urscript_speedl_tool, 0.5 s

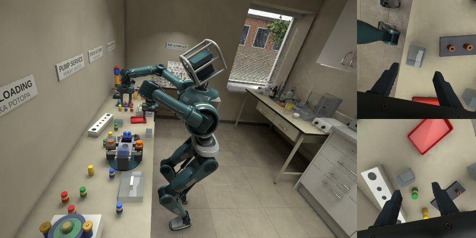R -321 551 1189, -1 100 0, 98 1 -19, 54. L -123 616 1076, 1 100 0, -99 1 -11, 62. Base. Camera 762, 7 48 88, 99 -14 0

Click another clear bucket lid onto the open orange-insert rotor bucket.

speedl(in_tool([0.000, 0.000, 0.000, 0.00, 0.00, 0.00]), a=5) # right
rq_move(129) # right
speedl(in_tool([-0.006, -0.001, 0.112, -0.02, -0.01, 0.00]), a=5) # left
rq_move(112) # left
set_base([0.000, 0.000, 0.000])
